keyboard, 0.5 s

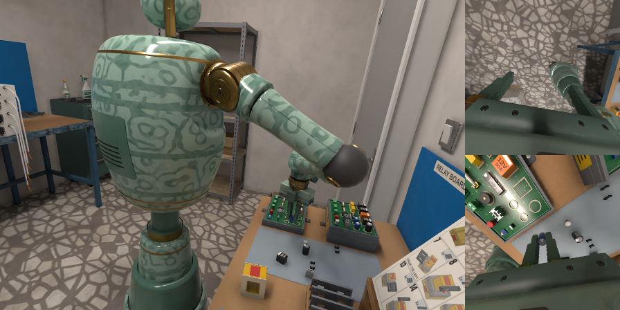R 250 474 763, -1 100 0, 75 0 -66, 14. L -306 115 1308, 0 100 -1, 77 -1 -64, 110. Base. Camera 554, 2 32 95, 100 -7 0

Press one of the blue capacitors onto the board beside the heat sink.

R> d7 f10 w74 q19 x14
